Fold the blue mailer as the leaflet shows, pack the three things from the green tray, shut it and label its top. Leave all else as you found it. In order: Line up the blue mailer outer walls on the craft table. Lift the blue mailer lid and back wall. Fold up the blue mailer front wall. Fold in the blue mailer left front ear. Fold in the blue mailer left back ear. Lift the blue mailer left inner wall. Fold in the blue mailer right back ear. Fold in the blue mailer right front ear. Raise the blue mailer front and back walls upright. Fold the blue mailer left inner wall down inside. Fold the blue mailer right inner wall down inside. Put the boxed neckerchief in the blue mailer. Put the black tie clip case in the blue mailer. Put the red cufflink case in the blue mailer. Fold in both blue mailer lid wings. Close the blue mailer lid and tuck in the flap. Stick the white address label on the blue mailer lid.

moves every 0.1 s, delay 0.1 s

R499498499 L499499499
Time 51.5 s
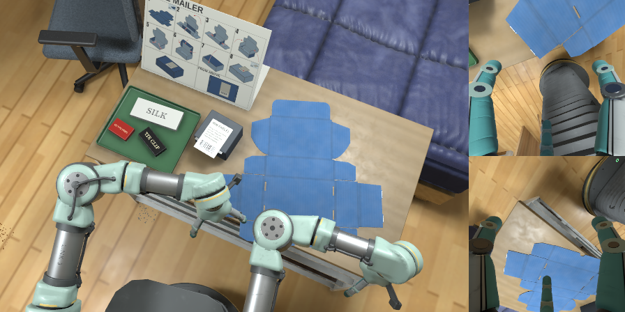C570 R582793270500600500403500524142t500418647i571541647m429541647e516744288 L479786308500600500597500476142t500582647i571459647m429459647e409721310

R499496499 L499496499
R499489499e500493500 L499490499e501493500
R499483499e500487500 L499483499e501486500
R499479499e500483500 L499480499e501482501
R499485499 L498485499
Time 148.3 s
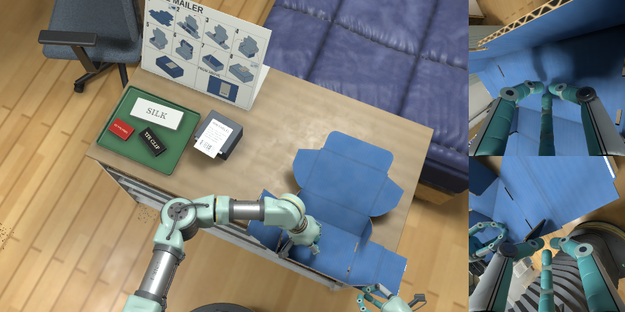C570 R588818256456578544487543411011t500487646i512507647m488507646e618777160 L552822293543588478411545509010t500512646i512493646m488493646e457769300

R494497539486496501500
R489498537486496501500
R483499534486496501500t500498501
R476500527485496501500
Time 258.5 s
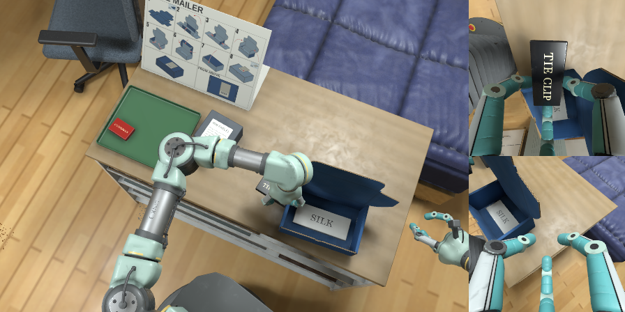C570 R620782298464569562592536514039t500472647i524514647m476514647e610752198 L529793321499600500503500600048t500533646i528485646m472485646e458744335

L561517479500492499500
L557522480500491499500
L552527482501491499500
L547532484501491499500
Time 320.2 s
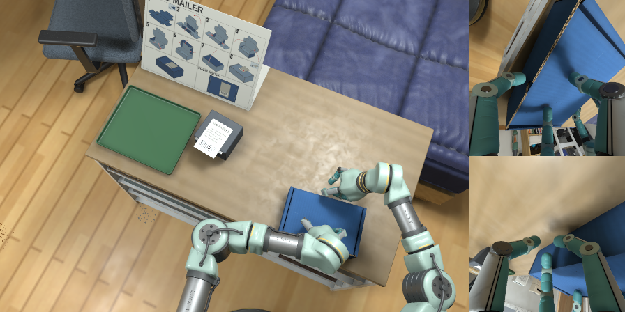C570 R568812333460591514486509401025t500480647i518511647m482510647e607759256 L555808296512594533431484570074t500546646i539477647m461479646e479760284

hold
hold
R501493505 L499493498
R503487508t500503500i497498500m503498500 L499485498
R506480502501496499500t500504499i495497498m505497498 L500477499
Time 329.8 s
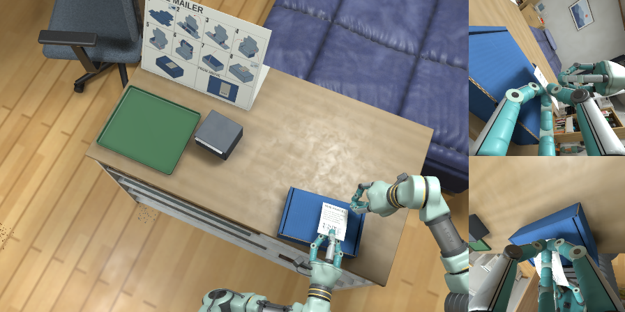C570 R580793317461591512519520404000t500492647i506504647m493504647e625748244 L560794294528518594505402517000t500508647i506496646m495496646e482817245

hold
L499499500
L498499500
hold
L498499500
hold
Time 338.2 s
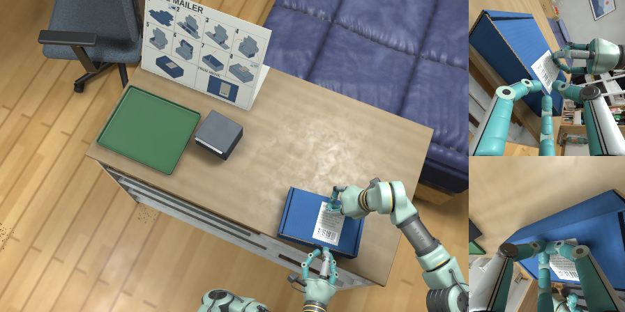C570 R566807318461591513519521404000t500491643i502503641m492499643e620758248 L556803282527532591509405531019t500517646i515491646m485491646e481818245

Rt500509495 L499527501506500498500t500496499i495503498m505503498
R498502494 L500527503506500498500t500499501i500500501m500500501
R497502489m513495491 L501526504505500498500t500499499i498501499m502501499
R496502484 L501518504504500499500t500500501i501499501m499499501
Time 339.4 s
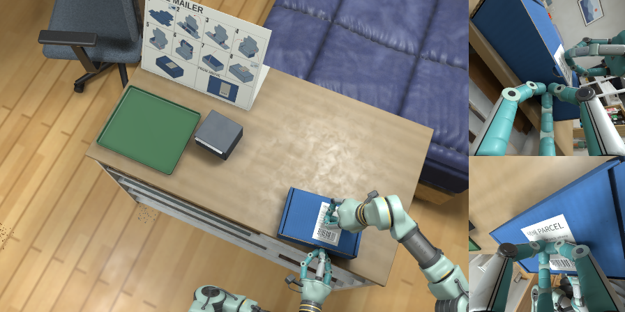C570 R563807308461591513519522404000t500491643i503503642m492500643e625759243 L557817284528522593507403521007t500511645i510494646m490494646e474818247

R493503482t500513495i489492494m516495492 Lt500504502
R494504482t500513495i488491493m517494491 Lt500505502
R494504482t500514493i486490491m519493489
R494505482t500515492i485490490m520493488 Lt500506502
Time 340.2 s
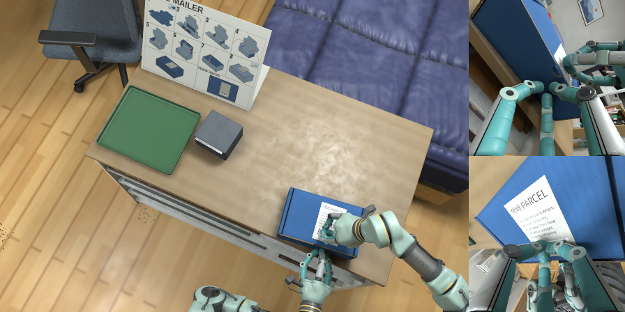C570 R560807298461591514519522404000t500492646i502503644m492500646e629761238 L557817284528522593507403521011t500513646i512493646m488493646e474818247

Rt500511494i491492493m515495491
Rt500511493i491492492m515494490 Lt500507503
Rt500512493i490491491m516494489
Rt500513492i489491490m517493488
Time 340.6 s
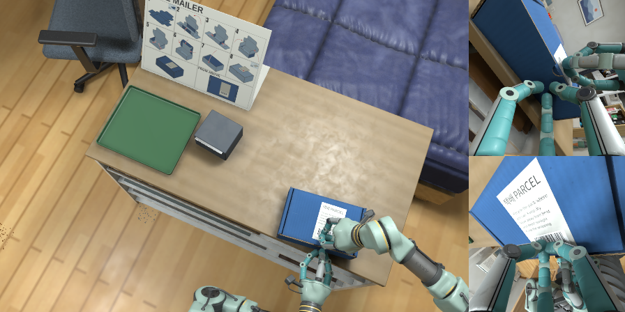C570 R559807296461591513519522404000t500492645i502503643m492499645e630761237 L557817283528522593507403521011t500513646i512493646m488493646e474818247

hold
R499504497m516493488 Lt500507503
Rt500512492i490491490
R499500497t500511493i492492491m514492489 L497496499t500515503i506497500m494496500e499497504
R499489497t500503497i500496497m505497495 L491490494500499499500t500519502i508495500m492495500e498497504
R502477497t500491501i514504503m491505501 L484480491501498499500t500518502i507496500e496498503
R510467496t500477502i527512505m478513503 L476469493502496499500t500510500e495500501
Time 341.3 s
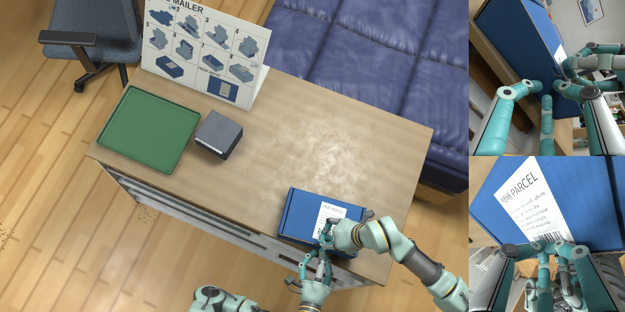C570 R559806295461591512519521404000t500490644i503503642m491499644e630760238 L555815283527522594506403521029t500528648i518490646m483490646e474818248

R520467492t500478502i525513505m478512504 L469461500503494499500t500500498i505497500m494497500
R532471489t500486501i515509502m487511502 L463459509504493499500t500499498i507496500m493496500
R540476486t500496500i505503500m497506500 L458464519503493500500t500498499
R546479485t500501500i500501500m501503500 L452475529502494500500m496498500
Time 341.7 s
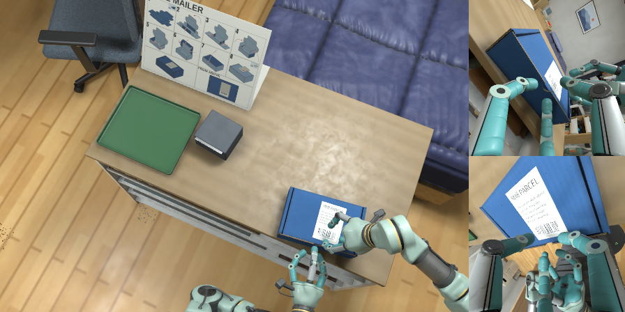C570 R565797293461591512519521404046t500469646i528514647m471511647e634755234 L547805283523520595504402519040t500531647i523487646m477487646e472818248

R549482483i498500500m502501500 L448485538501494500500
R550483483t500502500m502500500 L446492542501495500500e447483525
R551484483 L446494544501495500500e444479525
R551484483t500501500i499500500m502500500 L446495544501495500500e443476523
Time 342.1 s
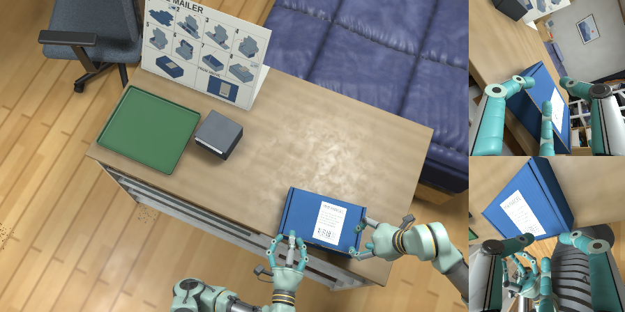C570 R582790288461591512519521404045t500470646i527515646m473514647e642750223 L530798294516518597503402518045t500531647i526485646m474485646e458815253

R552483484t500501500i499500500 L446495544500495500500e443474519
R551483483i499500500 L445495543500495500500e443471516
R545485485t500501500i499500500 L452495538500496499500
R528490490m501500500 L468497525500497499500
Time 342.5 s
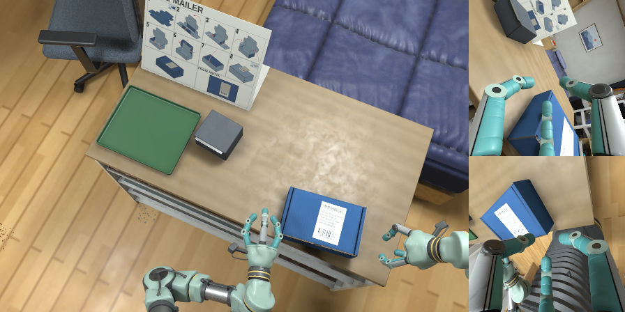C570 R600785283461591512519521404043t500471646i526515646m474514647e648746212 L512797309511518598503402518045t500531647i526485646m474485646e439807260

R513495495i498499500 L485498511
hold
hold
hold
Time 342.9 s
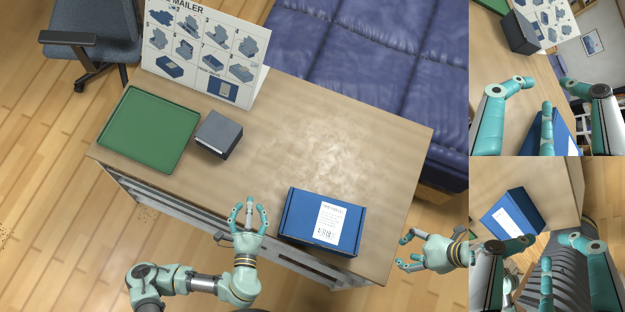C570 R607783281461591512519521404041t500471646i524514646m475514647e650745208 L504796316508518598501402518045t500531647i526485646m474485646e431802262

hold
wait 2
R497498499
hold
hold
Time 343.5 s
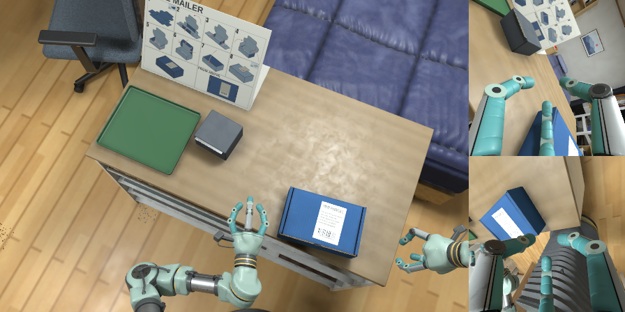C570 R607783281461591512519520404040t500471646i524514646m475514647e650745208 L504796316508518598501402518045t500531647i526485646m474485646e431802261

hold
hold
hold
hold
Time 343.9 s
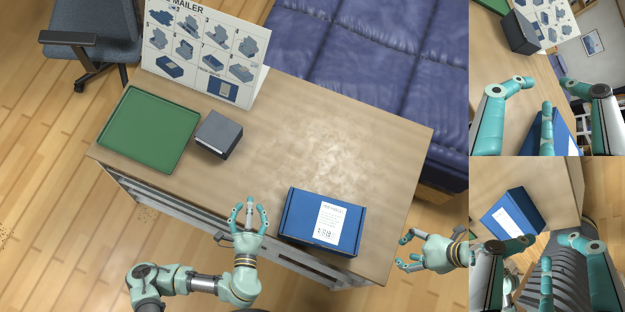C570 R607783281461591512519520404040t500471646i524514646m475514647e650745208 L504796316508518598501402518045t500531647i526485646m474485646e431802261

hold
hold
hold
hold
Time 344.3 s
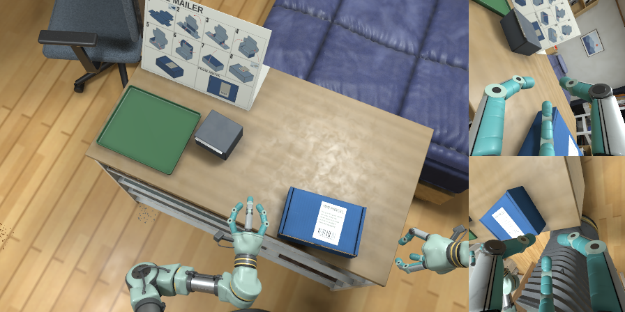C570 R607783281461591512519520404040t500471646i524514646m475514647e650745208 L504796316508518598501402518045t500531647i526485646m474485646e431802261

done
